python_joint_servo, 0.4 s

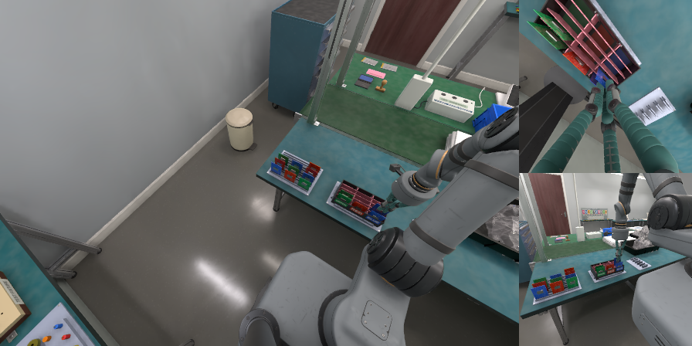R joints 2 5 31 127 -5 25 76, 511 -37 869, 0 1 -100, 100 0 0, 5. Torso joints 764. Base. Camera -2 207 1584, 45 30 -84, 56 -83 0
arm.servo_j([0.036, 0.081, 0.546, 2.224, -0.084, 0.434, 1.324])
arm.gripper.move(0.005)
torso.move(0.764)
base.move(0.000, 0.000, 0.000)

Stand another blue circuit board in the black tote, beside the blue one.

arm.servo_j([0.029, 0.091, 0.638, 2.232, -0.043, 0.313, 1.341])
arm.gripper.move(0.000)
